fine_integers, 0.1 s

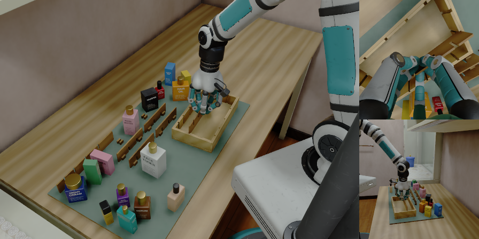R 469 124 842, -10 11 -99, 80 60 -2, 14, tips 0 -11 145, 9 -2 147, 8 14 147, -9 15 146, -9 -1 147. Base. Camera -215 538 1545, 66 -31 -69, -42 -91 1
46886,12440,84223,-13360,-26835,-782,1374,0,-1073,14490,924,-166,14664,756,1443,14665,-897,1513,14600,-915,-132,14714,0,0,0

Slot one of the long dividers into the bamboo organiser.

46940,12452,84022,-13364,-26834,-784,29,0,-939,14413,623,204,14386,659,889,14434,-762,1063,14395,-575,259,14400,-24,11,1
